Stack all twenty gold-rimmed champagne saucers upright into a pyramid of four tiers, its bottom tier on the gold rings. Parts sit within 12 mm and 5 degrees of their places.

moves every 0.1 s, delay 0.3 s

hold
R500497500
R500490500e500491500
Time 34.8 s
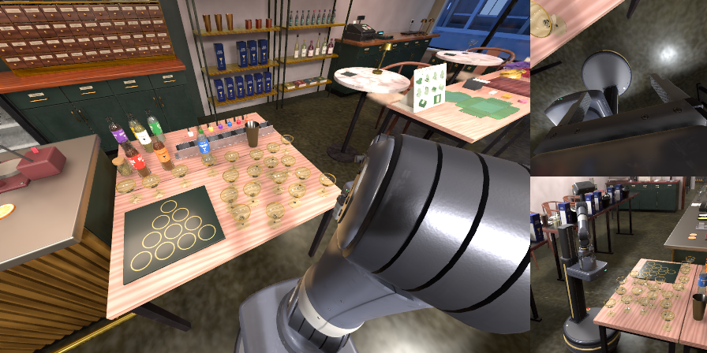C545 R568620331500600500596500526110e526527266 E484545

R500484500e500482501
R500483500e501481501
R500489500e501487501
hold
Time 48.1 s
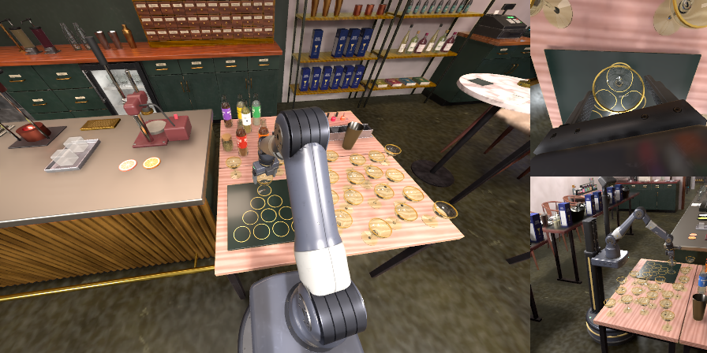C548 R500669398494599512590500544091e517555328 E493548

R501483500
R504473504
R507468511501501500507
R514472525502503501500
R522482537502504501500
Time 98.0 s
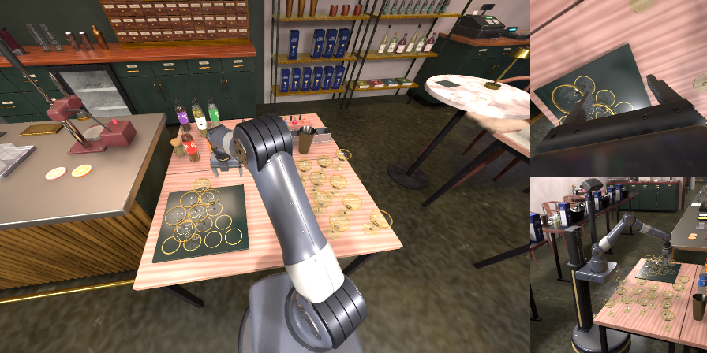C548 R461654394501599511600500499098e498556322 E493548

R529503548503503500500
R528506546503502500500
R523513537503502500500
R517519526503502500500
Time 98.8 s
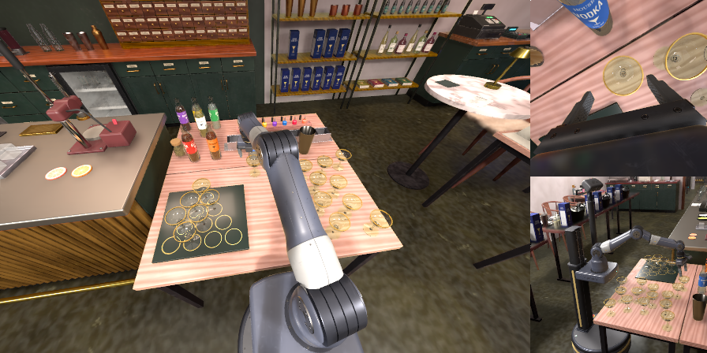C548 R484661431502598519600500492098e507579342 E493548

hold
hold
hold
hold
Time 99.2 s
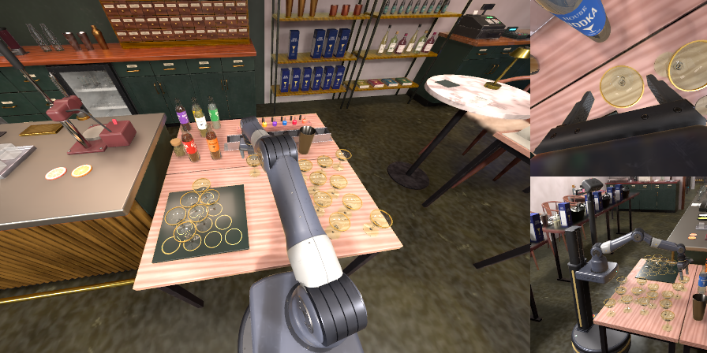C548 R486666433502598520600500491098e507582344 E493548

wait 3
R502506498
R503513497500500500497
R503514498
R502511499501500500497
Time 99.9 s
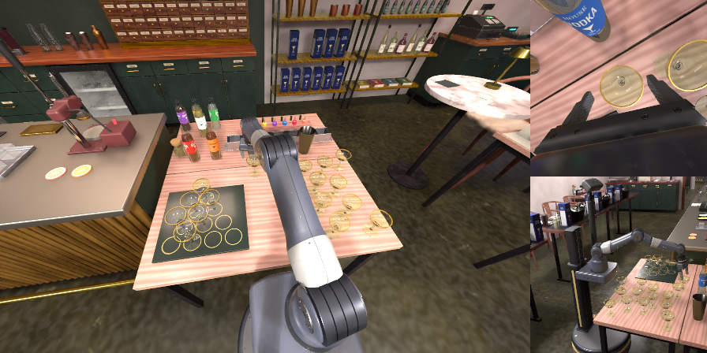C548 R486666433502598521600500491098e507582344 E493548

R501506499
R501501499500500500497
hold
R501499499500500501497
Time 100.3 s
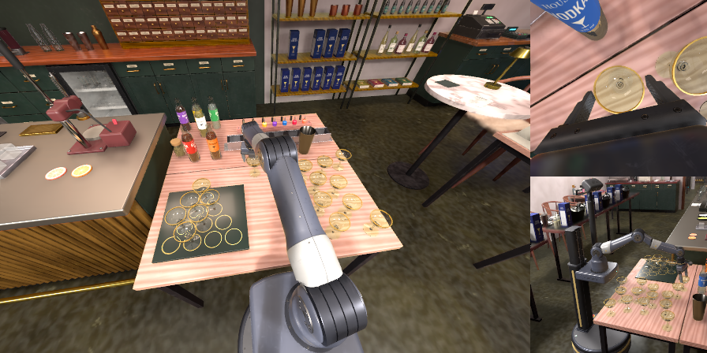C548 R487672433502598521600500491094e508583344 E493548

hold
R501499499500500500497
hold
R500499499500500500497
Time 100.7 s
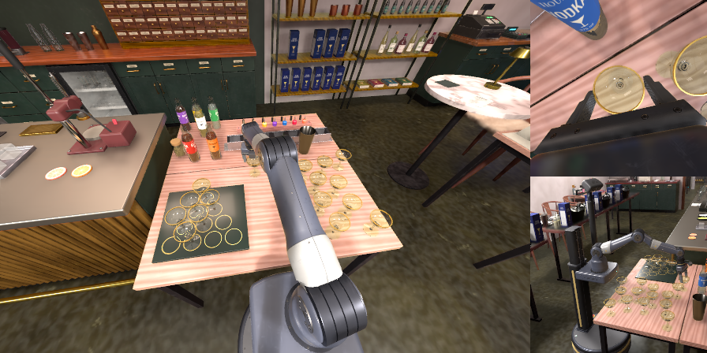C548 R487672433502598521600500491088e508583344 E493548

hold
R501499499500500500497
hold
R501499499500500500497
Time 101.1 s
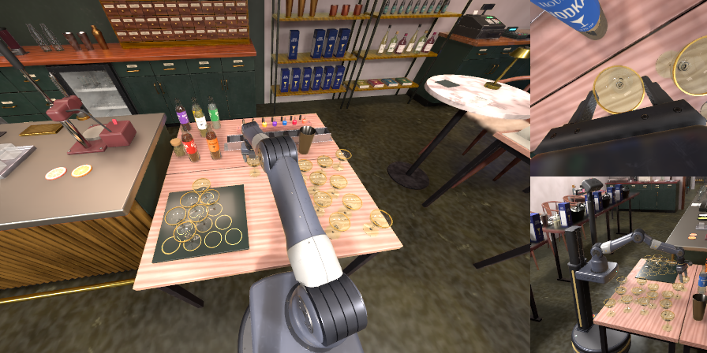C548 R487672433502598521600500491082e508583344 E493548

hold
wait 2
R501492499
R500483499
R498471496
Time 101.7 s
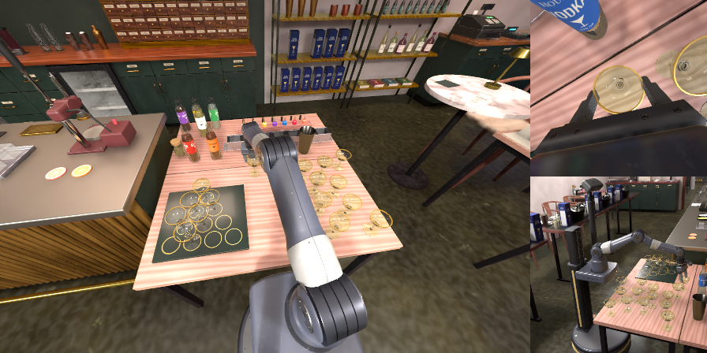C548 R487672433502598521600500491079e508583344 E493548

R494463491500501500500
R487460481500503500500
R480462472500504500500
R475468466500505500500
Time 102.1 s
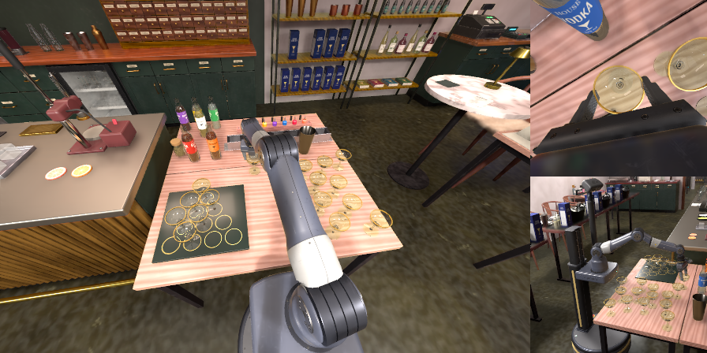C548 R486665432502598521600500491079e508580343 E493548

R472473462500507500500
R471475461500507500500
R470475460500507500500
R471477461500507500500
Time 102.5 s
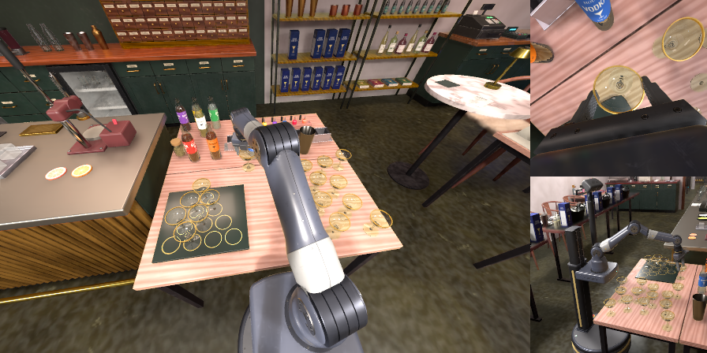C548 R478650422503598521599500485079e505566334 E493548

R471479460500507500500
R470483459499508500500
R469487457499508500500
R468493457500507500500
